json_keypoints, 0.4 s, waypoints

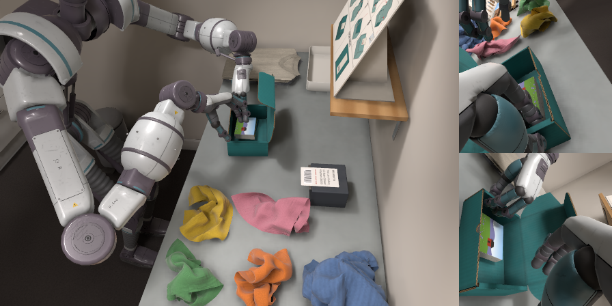R 556 -16 958, 49 -6 -87, 39 91 15, 70, tips 21 9 154, 30 99 155, 6 99 154. L 527 205 862, 0 0 -100, -21 98 0, 4, tips 21 -45 152, 30 -68 154, 6 -70 154. Base. Camera 774 -872 1728, -19 68 -71, 98 21 -7
{"right": {"points": [497.3, -9.3, 1062.9, 538.4, -57.1, 951.4, 573.0, 24.6, 965.2], "thumb": [21.5, 8.9, 153.6], "index": [29.7, 98.8, 154.8], "middle": [5.9, 99.4, 154.5]}, "left": {"points": [527.7, 205.7, 981.6, 524.9, 217.1, 861.6, 529.9, 193.8, 861.6], "thumb": [21.3, -44.5, 152.4], "index": [30.1, -67.5, 154.2], "middle": [6.0, -70.0, 153.9]}, "base": [0.0, 0.0, 0.000]}

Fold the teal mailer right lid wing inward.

{"right": {"points": [508.4, -35.7, 1057.4, 570.7, -63.6, 950.0, 576.3, 19.7, 965.1], "thumb": [21.5, 13.9, 153.1], "index": [29.7, 99.4, 154.8], "middle": [5.4, 99.1, 154.4]}, "left": {"points": [528.1, 205.8, 973.8, 525.1, 215.7, 853.8, 529.4, 196.1, 853.7], "thumb": [24.2, -70.3, 142.5], "index": [29.1, -51.0, 147.2], "middle": [6.6, -61.5, 150.3]}, "base": [-0.1, 0.1, 0.000]}
